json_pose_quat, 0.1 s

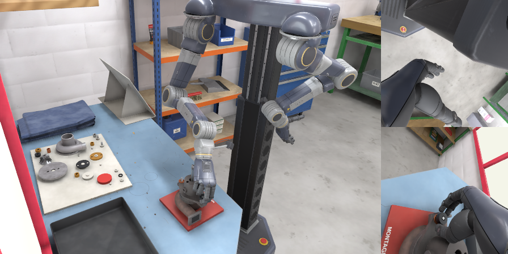R 402 110 100, 16 -11 -98, 58 82 0, 25, tips 15 27 124, 23 66 125, 6 66 125, -10 40 60, -22 40 54. L -148 186 191, -91 39 -14, -2 29 96, 96, tips 15 12 123, 21 -106 124, 4 -106 125, -13 -107 122, -28 -104 102. Base. Camera 1070 609 869, -66 -56 -50, -66 75 3
{"right": {"position": [0.402, 0.110, 0.100], "rotation": [0.095, 0.302, 0.948, -0.028], "gripper": 0.025, "thumb": [0.015, 0.027, 0.124], "index": [0.023, 0.066, 0.125], "middle": [0.006, 0.066, 0.125], "ring": [-0.010, 0.040, 0.060], "little": [-0.022, 0.040, 0.054]}, "left": {"position": [-0.148, 0.186, 0.191], "rotation": [0.429, 0.331, -0.678, -0.497], "gripper": 0.096, "thumb": [0.015, 0.012, 0.123], "index": [0.021, -0.106, 0.124], "middle": [0.004, -0.106, 0.125], "ring": [-0.013, -0.107, 0.122], "little": [-0.028, -0.104, 0.102]}, "base": [0.000, 0.000, 0.000]}

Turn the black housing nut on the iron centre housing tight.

{"right": {"position": [0.402, 0.109, 0.100], "rotation": [0.094, 0.314, 0.944, -0.029], "gripper": 0.018, "thumb": [0.015, 0.031, 0.124], "index": [0.024, 0.064, 0.125], "middle": [0.007, 0.064, 0.125], "ring": [-0.010, 0.040, 0.066], "little": [-0.021, 0.039, 0.059]}, "left": {"position": [-0.148, 0.185, 0.191]}}
